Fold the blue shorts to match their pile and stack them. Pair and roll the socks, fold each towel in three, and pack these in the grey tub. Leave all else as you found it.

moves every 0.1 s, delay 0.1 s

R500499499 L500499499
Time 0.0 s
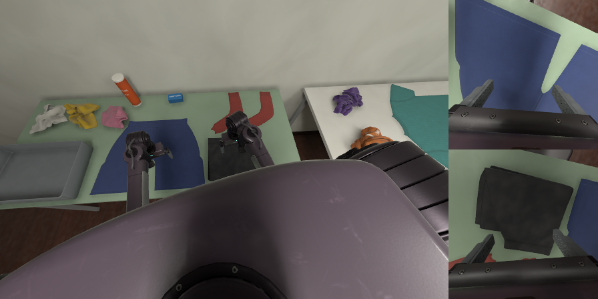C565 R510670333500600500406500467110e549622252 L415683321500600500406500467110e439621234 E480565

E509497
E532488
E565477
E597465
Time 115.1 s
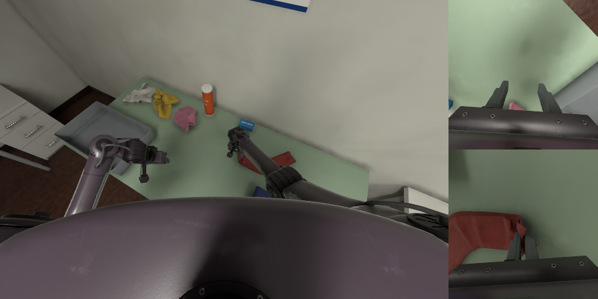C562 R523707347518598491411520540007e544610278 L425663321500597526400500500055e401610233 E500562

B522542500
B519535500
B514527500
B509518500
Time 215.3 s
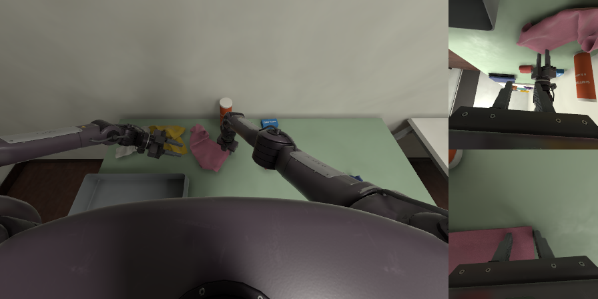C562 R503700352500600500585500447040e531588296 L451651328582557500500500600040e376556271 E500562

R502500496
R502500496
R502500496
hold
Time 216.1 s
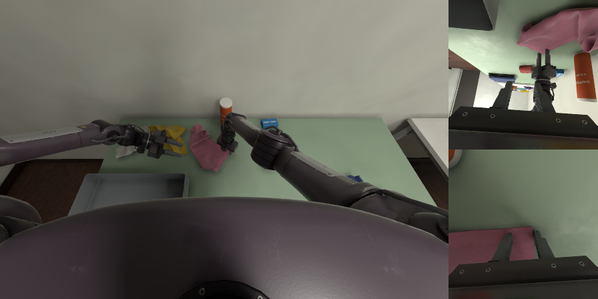C562 R503701352500600501585500447040e531588296 L451651329582557500500500600040e376556272 E500562

R503499496499500500490
R503499496500500500490
hold
R503499496500500500490
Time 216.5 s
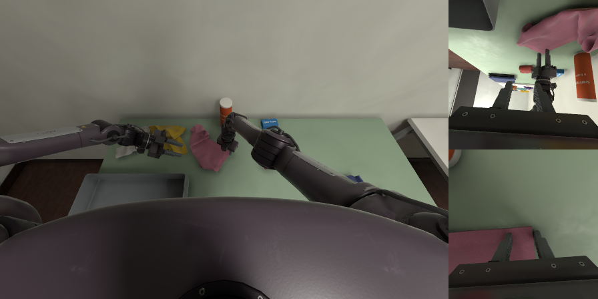C562 R503701352499600500585501447031e531588296 L451651329582557500500500600040e376556272 E500562

R503499495500501500490
R504499495500501499490
R504499495500500499490
R504500495500500500491
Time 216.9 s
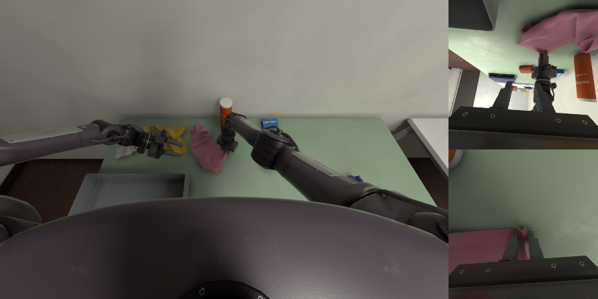C562 R503701352500600500585500447012e531588296 L451651329582557500500500600040e376556272 E500562

R503500496500500500495
hold
R504499495
hold
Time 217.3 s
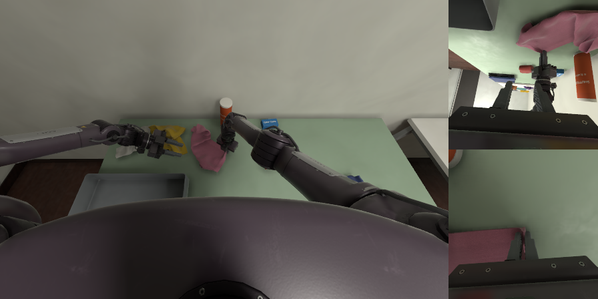C562 R503701352499600500585501447006e531588296 L451651329582557500500500600040e376556272 E500562

hold
R503499496500500500490
hold
hold
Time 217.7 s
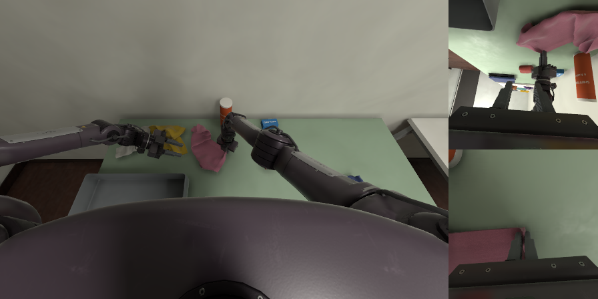C562 R503701352499600500585501447005e531588296 L451651329582557500500500600040e376556272 E500562

R503500496
hold
hold
hold
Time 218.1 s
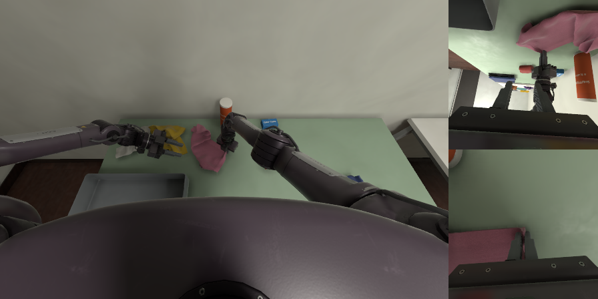C562 R503701352499600500585501447005e531588296 L451651329582557500500500600040e376556272 E500562

hold
R504499495
hold
hold
hold
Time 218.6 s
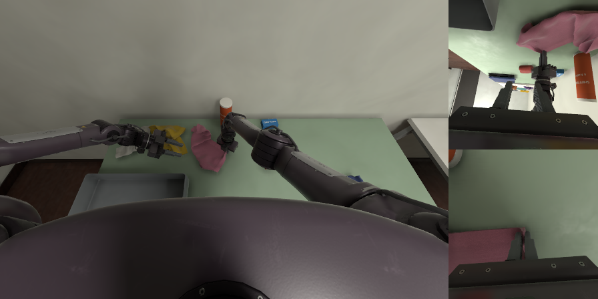C562 R503701352499600500585501447005e531588296 L451651328582557500500500600040e376556272 E500562

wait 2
R501493500501500500500
R501489497500501500500
R502486494e520500510
R502481493499502500500e531497513
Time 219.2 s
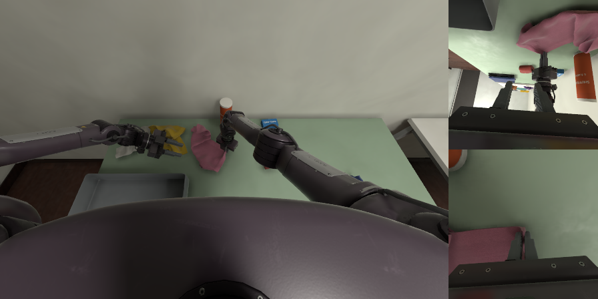C562 R502698353499600501584501446005e536588298 L451651328582557500500500600040e376556271 E500562

R502471491499504499500e533493513
R498463494500505500500e528490511
R497461495500505500500
R497464496500505500500
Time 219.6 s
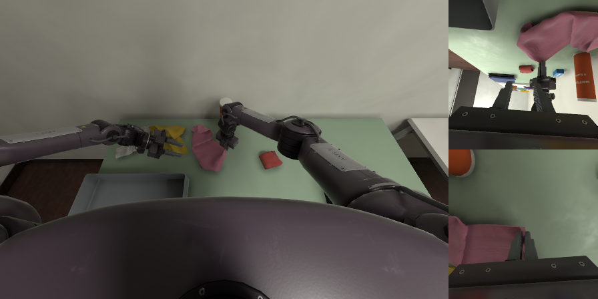C562 R502684350500600500580500440005e551584303 L451651328582557500500500600040e375556271 E500562

R498466496500506500500
R500468495500507500500
R501470495502508501500
R501472495505509501500
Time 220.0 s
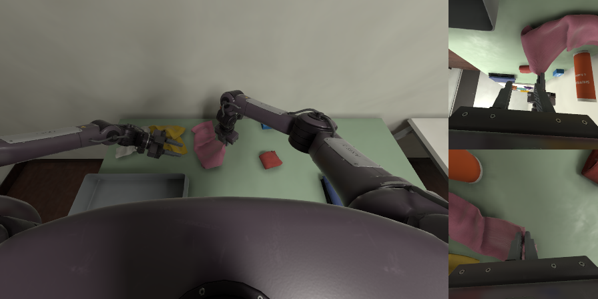C562 R501670349500600502574501432005e559581304 L451651328582557500500500600040e376556271 E500562

R502473495508511501500e519491503
R501474494511512502500e521489503
R501474493512512502500e521486503
R502475493513512503500e517485503
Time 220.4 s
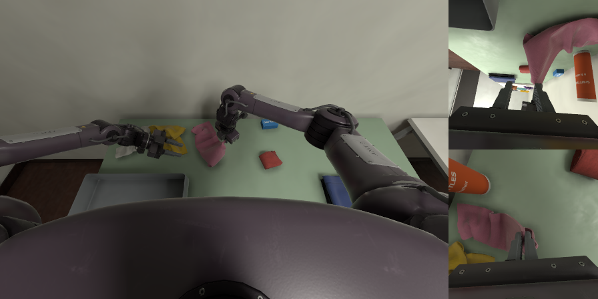C562 R501658347499598517561514422005e568576305 L451650328582557500500500600040e376556271 E500562

R502475494514512503500e514481504
R503476494514511503500e510479505
R503475494513510503500e506479505
R503474493512510504500e503481504
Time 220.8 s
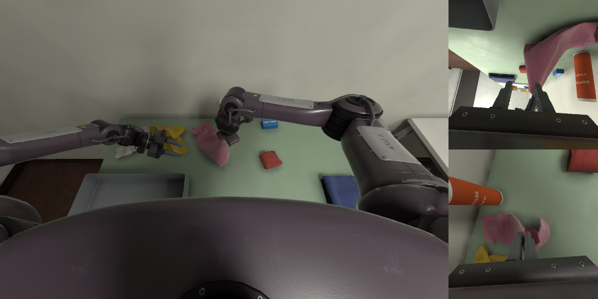C562 R502647345500593537547533418004e574568307 L451651328582557500500500600040e376556271 E500562

R503473493511510504500e502479505
R505472492511509504500e500477505
R507472492511509505500e500471505
R508473492511509506500e498468504
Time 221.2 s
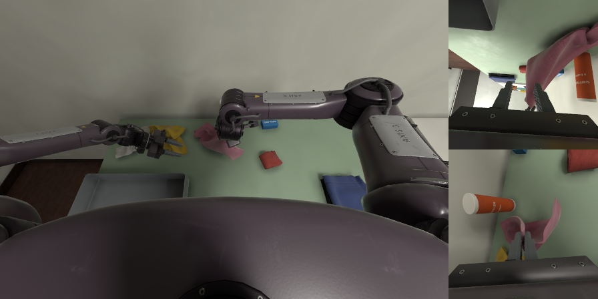C562 R504635342500585553533550420004e575557309 L451651328582557500500500600040e376556271 E500562

R509472492511509506500e496467505
R510471491512509506500e493465503
R511471491512508507500e489463501 Le502500503
R510471492513507507500e483461500
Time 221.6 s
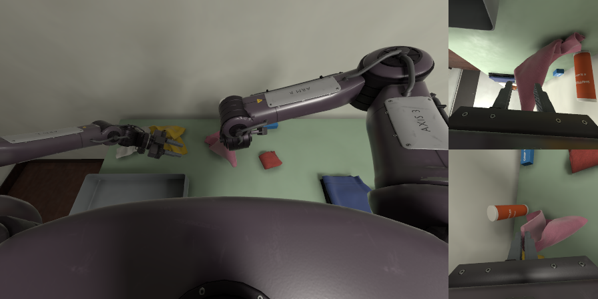C562 R508624339499574567518566427004e572542310 L451651329582557500500500600040e376556272 E500562

R511471492513506505500e475454497
R511467493513505505500e465443491
R512468493513505505500e457441484
R513467494514504505500e451444476
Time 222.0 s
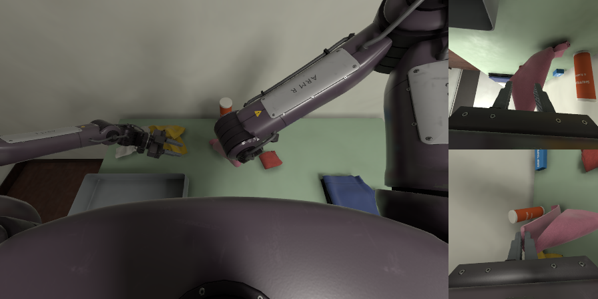C562 R512610336499560580507580440004e558518306 L451651328582557500500500600040e376556272 E500562

R515466494515503504500e446449469
R515468495513503503500e450461466
R512475497510502503500e461475471
R508485498507501502500e474487481
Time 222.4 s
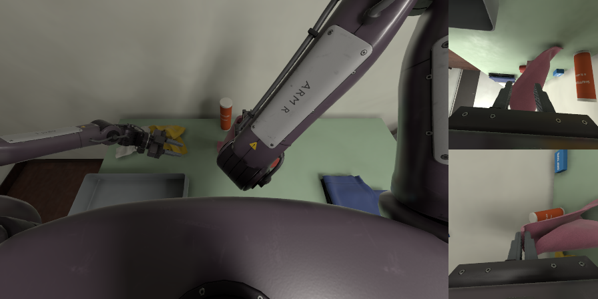C562 R518597335500544590501590456004e537500293 L451651329582557500500500600040e376556272 E500562

hold
R502498499
R501499499
hold
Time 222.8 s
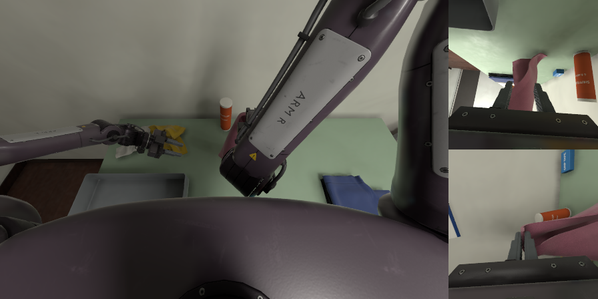C562 R519595335500541591501591459004e534499291 L451651329582557500500500600040e376556272 E500562

hold
hold
R499500498
R499500498
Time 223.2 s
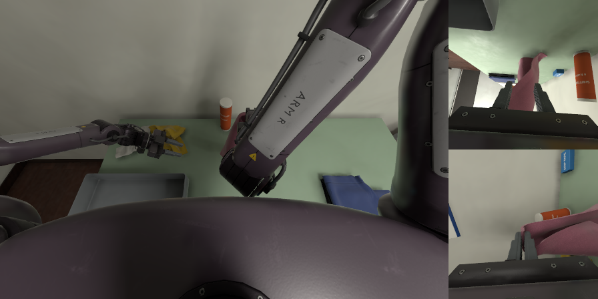C562 R518595335500541591501591459004e534499291 L451651329582557500500500600040e376556272 E500562

hold
hold
hold
hold
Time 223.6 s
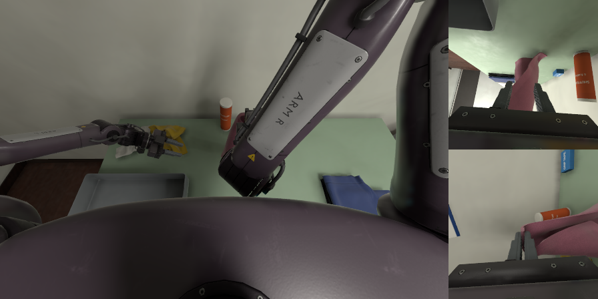C562 R518596334500541591501591459004e534499291 L451651329582557500500500600040e376556272 E500562

hold
R501495499e499496500 L501495499e501497502
R501488499e499488500 L501487499e501489502
R501480498e500482500 L501480499e501482502
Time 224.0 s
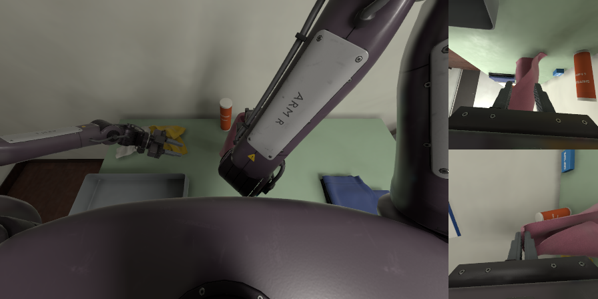C562 R518595334500541591501591459004e534498290 L451650329582557500500500600040e376556272 E500562

R501477498e502479501 L501477499e501479502
R502478498e501480501 L501478498e501479502
R502484499e498485502 L501483498e502484503
R501492499 L501492499
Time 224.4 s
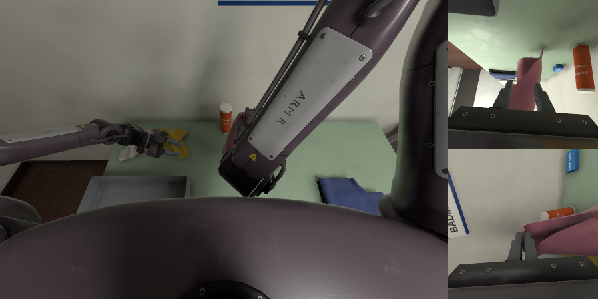C562 R518596335500541591501591459004e534499291 L451650329582557500500500600040e376556272 E500562

hold
hold
hold
hold
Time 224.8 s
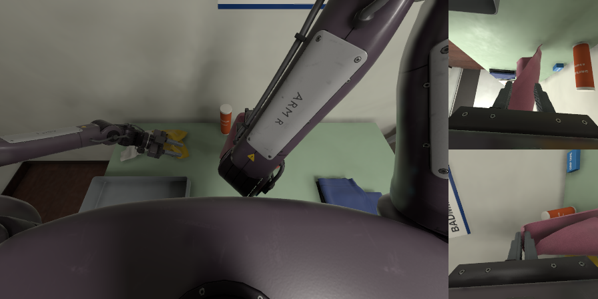C562 R518596334500541591501591459004e534499290 L451651329582557500500500600040e376556272 E500562

hold
hold
hold
hold
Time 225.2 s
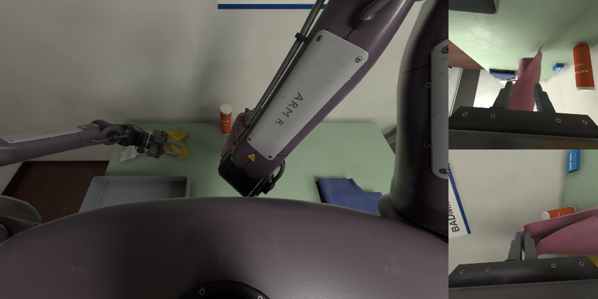C562 R518595334500541591501591459004e534499291 L451651329582557500500500600040e376556272 E500562

hold
hold
hold
hold
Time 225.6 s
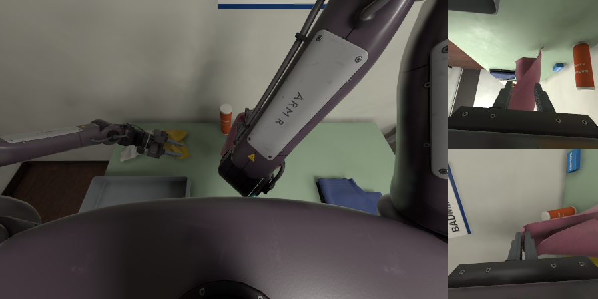C562 R518596334500541591501591459004e534499291 L451651329582557500500500600040e376556272 E500562

hold
hold
hold
hold
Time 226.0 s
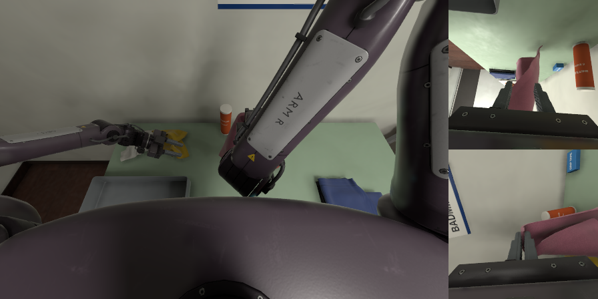C562 R518596334500541591501591459004e534499291 L451651329582557500500500600040e376556272 E500562

hold
hold
hold
hold
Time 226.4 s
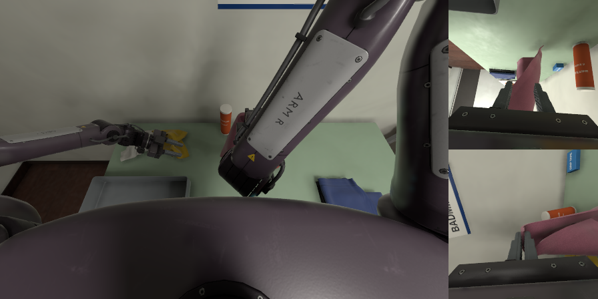C562 R518596334500541591501591459004e534499291 L451651329582557500500500600040e376556272 E500562

hold
hold
hold
hold
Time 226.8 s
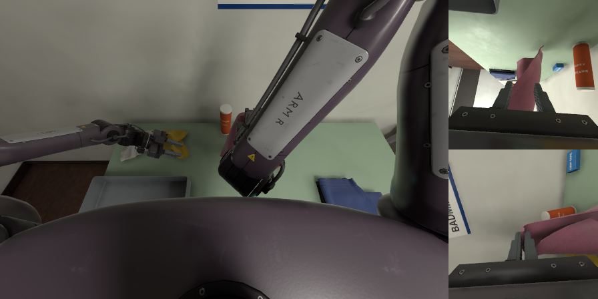C562 R518596334500541591501591459004e534499291 L451651329582557500500500600040e376556272 E500562

hold
hold
hold
hold
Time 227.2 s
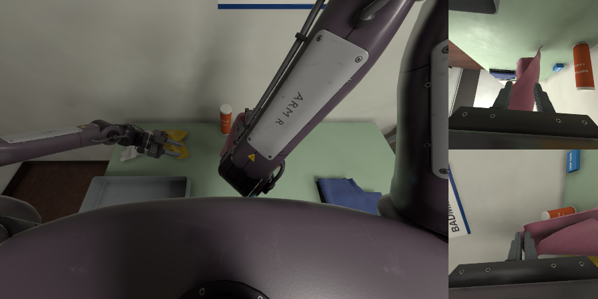C562 R518595334500541591501591459004e534499291 L451651329582557500500500600040e376556272 E500562

hold
hold
hold
hold
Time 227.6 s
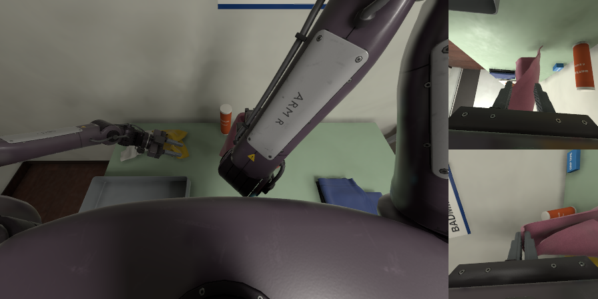C562 R518595334500541591501591459004e534499291 L451651329582557500500500600040e376556272 E500562

hold
hold
hold
hold
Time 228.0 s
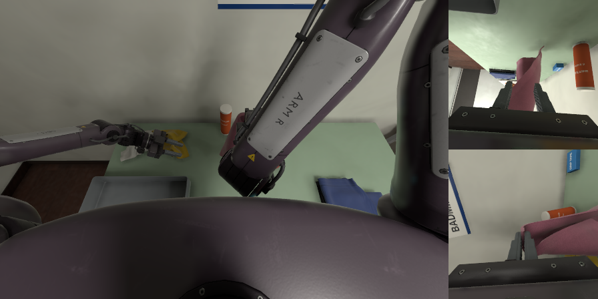C562 R518595334500541591501591459004e534499291 L451651329582557500500500600040e376556272 E500562

hold
hold
hold
hold
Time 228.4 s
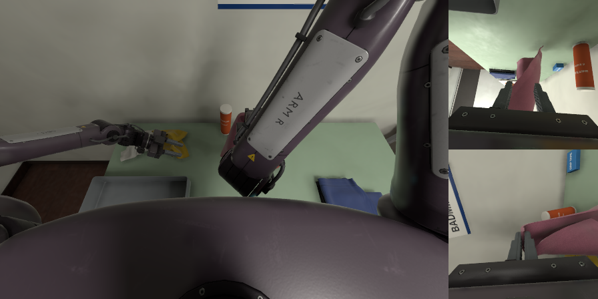C562 R518595334500541591501591459004e534499291 L451651329582557500500500600040e376556272 E500562

hold
hold
hold
hold
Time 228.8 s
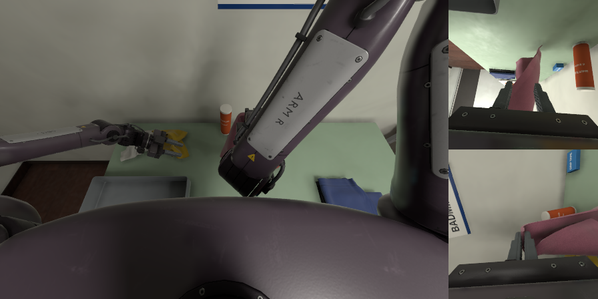C562 R518595334500541591501591459004e534499291 L451651329582557500500500600040e376556272 E500562

hold
hold
hold
hold
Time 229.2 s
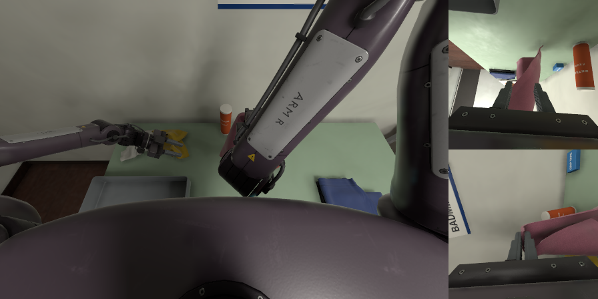C562 R518595334500541591501591459004e534499291 L451651329582557500500500600040e376556272 E500562

hold
hold
hold
hold
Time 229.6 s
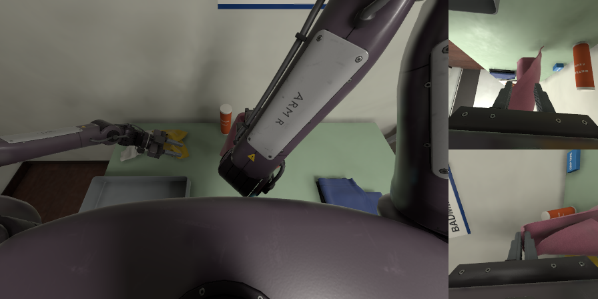C562 R518595334500541591501591459004e534499291 L451651329582557500500500600040e376556272 E500562

hold
hold
hold
hold
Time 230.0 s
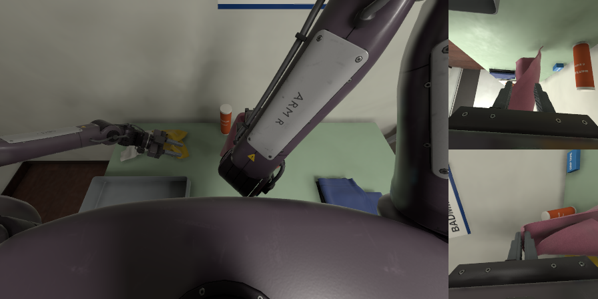C562 R518595334500541591501591459004e534499291 L451651329582557500500500600040e376556272 E500562

hold
hold
hold
hold
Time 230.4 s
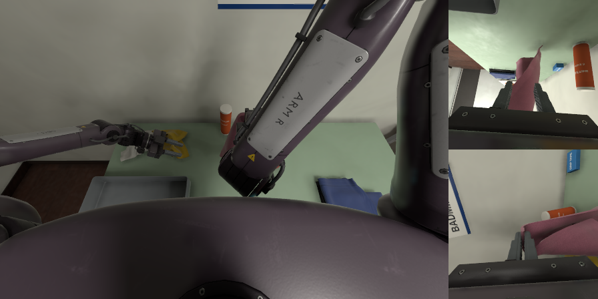C562 R518595334500541591501591459004e534499291 L451651329582557500500500600040e376556272 E500562

hold
hold
hold
hold
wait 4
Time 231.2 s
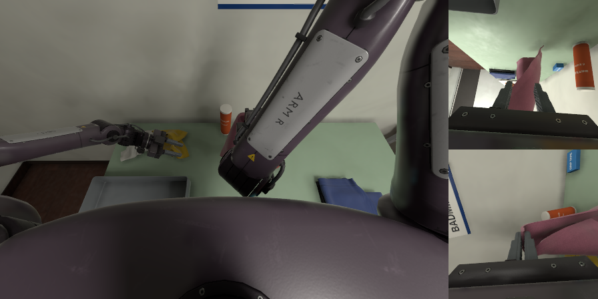C562 R518595334500541591501591459004e534499291 L451651329582557500500500600040e376556272 E500562

hold
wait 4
R502499500 B499500500
R502499502 B497500500
R502499503 B495500500
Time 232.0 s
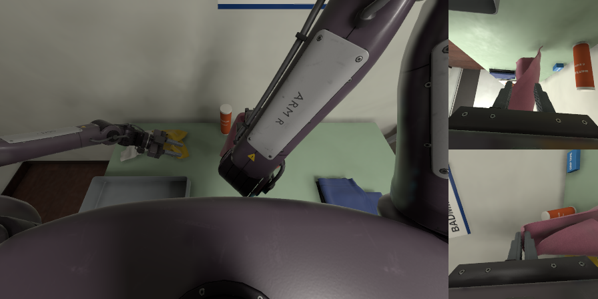C562 R518595335500541591501591459004e535498290 L451651329582557500500500600040e376556271 E500562

R502499503 B493501500
R502499505 L501498498 B492501501
R502499507 B491501501
R503500509 B490501500
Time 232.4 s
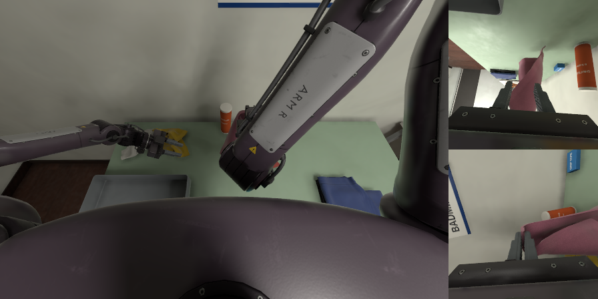C562 R519595338500541591501591459004e538498291 L451650328582557500500500600040e376556271 E500562

R503500511501500501500 B488502500
R504499512 B487502500
R503499511 B486502501
R503499512 B486502501
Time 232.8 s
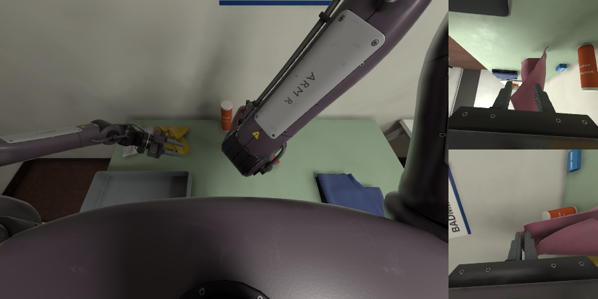C562 R519595343500541591500591459004e543498291 L451651328582557500500500600040e376556270 E500562

R504499513 B485502501
R504499514 B484502500
R504499514e511498499 B484502500
R504499514e509498499 B484503501
